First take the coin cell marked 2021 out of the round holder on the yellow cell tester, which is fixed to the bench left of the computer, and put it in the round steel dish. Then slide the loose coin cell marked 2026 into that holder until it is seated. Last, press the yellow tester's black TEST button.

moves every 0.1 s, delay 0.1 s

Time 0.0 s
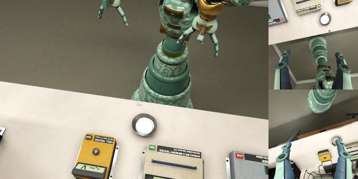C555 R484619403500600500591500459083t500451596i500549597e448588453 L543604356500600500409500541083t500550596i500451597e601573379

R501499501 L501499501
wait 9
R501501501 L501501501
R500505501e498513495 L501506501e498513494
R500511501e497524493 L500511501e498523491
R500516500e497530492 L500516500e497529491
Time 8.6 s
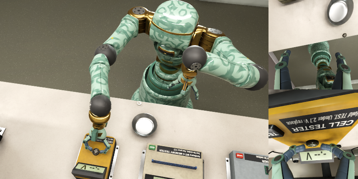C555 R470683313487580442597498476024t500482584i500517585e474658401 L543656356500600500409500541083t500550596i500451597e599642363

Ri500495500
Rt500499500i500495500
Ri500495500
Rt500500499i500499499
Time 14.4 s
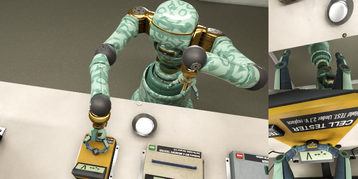C555 R470682313487580442597499476016t500484585i500512585e474658401 L543656356500600500409500541083t500550596i500451597e599642363

R500497503t500514491i500480486
R500497503t500514490
R500497503
R501497502i500481486
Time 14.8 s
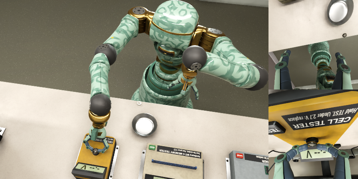C555 R470681313487580442597498476014t500485586i500511585e474657401 L543656356500600500409500541083t500550596i500451597e599642363

hold
hold
hold
R505490506501497500500t500513490i500483488
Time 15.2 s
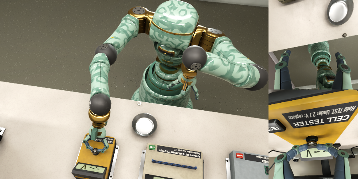C555 R470681313487580442597498476014t500485586i500510585e475657401 L543656356500600500409500541083t500550596i500451597e599642363

R513482511502494500500t500512491i500485490
R526484520503493500500t500511492i500486491e487492510
R537492527503494499500i500487492
R543497531503494499500t500510493i500487493
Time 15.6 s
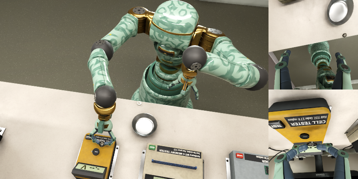C555 R481675320492582444599499485014t500485586i500511585e469654404 L543656356500600500409500541083t500550596i500451597e599642363

R544500531503494500500i500488493
R544504531503494500500t500509493
R543507530503493499500t500509494
R540511527503493499500e500503499
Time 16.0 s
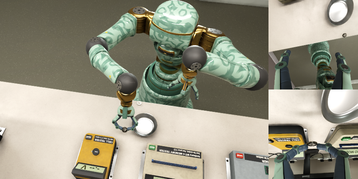C555 R499677333498585447600499494014t500485585i500511585e465655407 L543656356500600500409500541083t500550596i500451597e599642363

R535514524503494499500e502502498
R526512518503494500500e502504498
R517508512503494500500i500488493
R508505506502496500500
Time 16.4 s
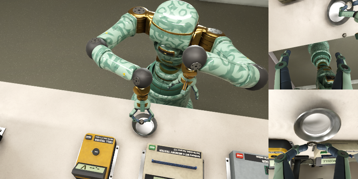C555 R511682341502587451600499503014t500485585i500511586e466656406 L543656356500600500409500541083t500550596i500451597e599642363

hold
hold
hold
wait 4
R501507499
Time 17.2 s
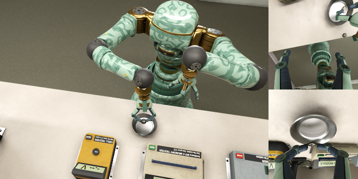C555 R511683341503587451600499504014t500486585i500511586e466656406 L543656356500600500409500541083t500550596i500451597e599642363

R502514497
R502517498
R502515499
R501512500
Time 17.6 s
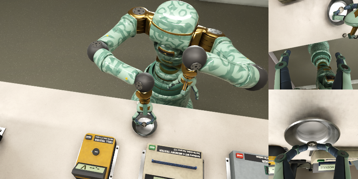C555 R512688340503587451600499504014t500486585i500511586e467660405 L543656356500600500409500541083t500550596i500451597e599642363

R500508501
hold
R500501501
hold
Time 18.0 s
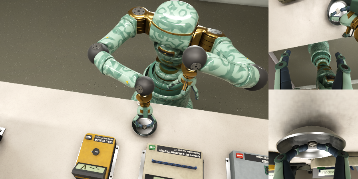C555 R512691340503587451600499504014t500486585i500511586e467661405 L543656356500600500409500541083t500550596i500451597e599642363

hold
R500499501t500506496i500491494
R500498501t500502499i500496498
R500497501t500499500i500501500
R500495501t500497500i500503500
R500488502t500494500i500506500
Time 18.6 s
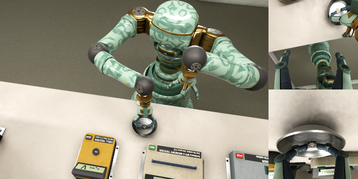C555 R512691340503587451600499504016t500485585i500512586e467660405 L543656356500600500409500541083t500550596i500451597e599642363

R499480504t500495500i500508500
R497476514499503500500t500498499i500506499
R495477527497506500500
R492487540496508500500
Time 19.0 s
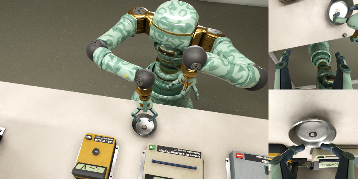C555 R511682345501586449600499500027t500480584i500519585e464656408 L543656356500600500409500541083t500550596i500451597e599642363

R491500546496509500500
R492508544495510501500e479502521
R493512538495510501500e485502517 L500499501
R495510529495510500500
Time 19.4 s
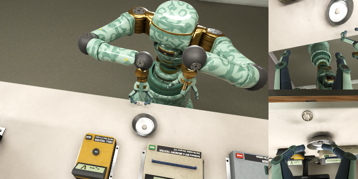C555 R507684363493582444599499486028t500480584i500519585e455656416 L543656356500600500409500541083t500550596i500451597e599642363

R497508520496510500500
R499504510498506500500
R500501504499502500500
hold
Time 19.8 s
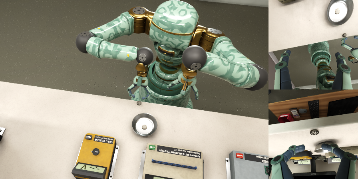C555 R506686368488580441597498477028t500480584i500519585e454657418 L543656356500600500409500541083t500550596i500451597e599642363

hold
R502505499
R503511498
R503513498
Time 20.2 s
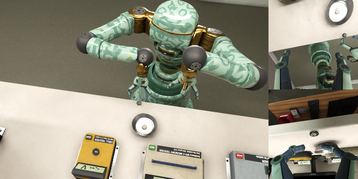C555 R506689367488580441597498477028t500480584i500519585e454659417 L543656356500600500409500541083t500550596i500451597e599642363

R502512499
R501509500
R501506500
R501503501
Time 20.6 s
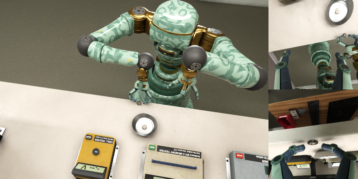C555 R507693367488580441597498477028t500480584i500519585e455661416 L543656356500600500409500541083t500550596i500451597e599642363

hold
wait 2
Rt500506500i500495500
hold
Ri500495500
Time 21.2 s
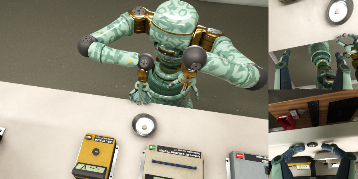C555 R507693367488580441597498477023t500483584i500517585e455662416 L543656356500600500409500541083t500550596i500451597e599642363

Ri500495500
Ri500495500
Rt500502500i500495500
Rt500499500i500498499
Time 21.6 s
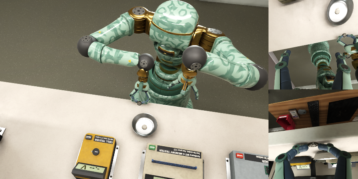C555 R507693367488580441597498477016t500486584i500512585e455661416 L543656356500600500409500541083t500550596i500451597e599642363

R500500501t500502498i500495496
Rt500505496i500491494
Ri500492495
Rt500507497i500491496
